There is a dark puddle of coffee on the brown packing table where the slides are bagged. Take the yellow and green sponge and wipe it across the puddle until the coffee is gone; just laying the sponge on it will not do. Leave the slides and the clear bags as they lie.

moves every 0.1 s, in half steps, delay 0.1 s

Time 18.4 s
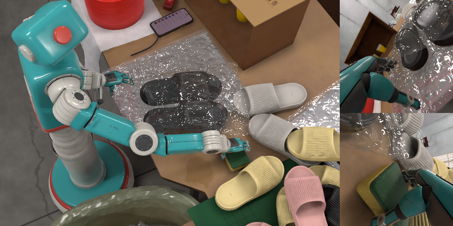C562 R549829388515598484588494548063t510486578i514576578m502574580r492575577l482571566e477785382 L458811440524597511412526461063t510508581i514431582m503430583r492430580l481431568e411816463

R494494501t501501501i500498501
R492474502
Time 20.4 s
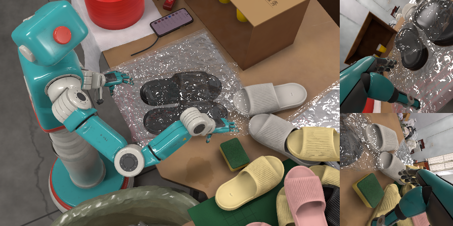C562 R535798390515598484588494548063t510486578i514576578m502576579r492577577l482574563e469779363 L457811440524597511412526461063t510508581i514431582m503430583r492430580l481431568e411816463

hold
hold
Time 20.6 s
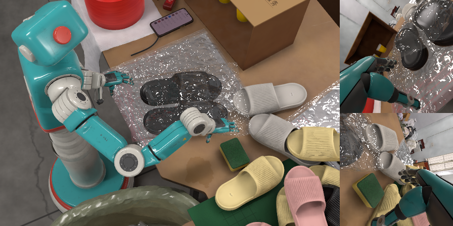C562 R535798390515598484588494548063t510486578i514576578m502576579r492577577l482574563e469779363 L457811440524597511412526461063t510508581i514431582m503430583r492430580l481431568e411816463

hold
hold
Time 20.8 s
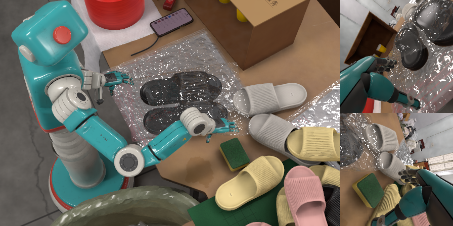C562 R535798390515598484588494548063t510486578i514576578m502576579r492577577l482574563e469779363 L457811440524597511412526461063t510508581i514431582m503430583r492430580l481431568e411816463

hold
hold
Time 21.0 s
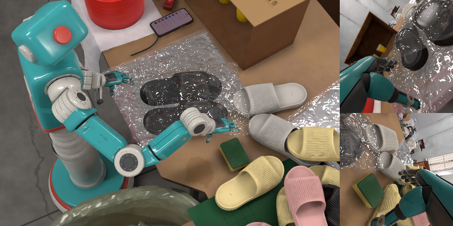C562 R535798390515598484588494548063t510486578i514576578m502576579r492577577l482574563e469779363 L457811440524597511412526461063t510508581i514431582m503430583r492430580l481431568e411816463

hold
hold
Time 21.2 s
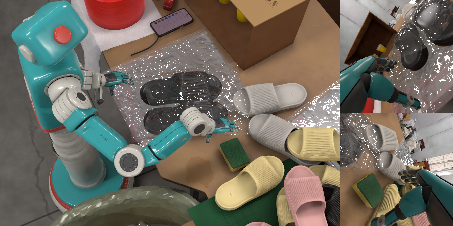C562 R535798390515598484588494548063t510486578i514576578m502576579r492577577l482574563e469779363 L457811440524597511412526461063t510508581i514431582m503430583r492430580l481431568e411816463

done
